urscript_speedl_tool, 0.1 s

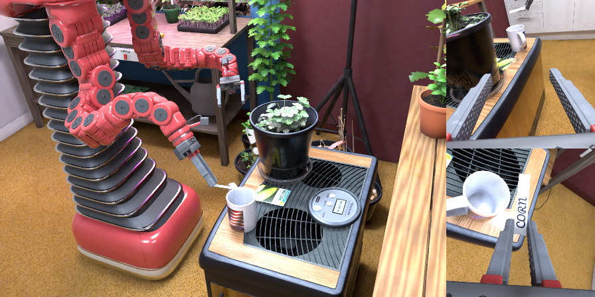R -91 746 952, 50 76 -41, -16 -39 -91, 17. L -30 761 1451, 0 23 -97, -99 10 3, 80. Camera 1499, -4 56 83, 100 8 0

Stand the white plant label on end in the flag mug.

speedl(in_tool([0.056, 0.018, -0.024, -0.07, -0.04, -0.72]), a=5) # right
rq_move(216) # right
speedl(in_tool([0.000, 0.000, 0.000, 0.00, 0.00, 0.00]), a=5) # left
rq_move(0) # left
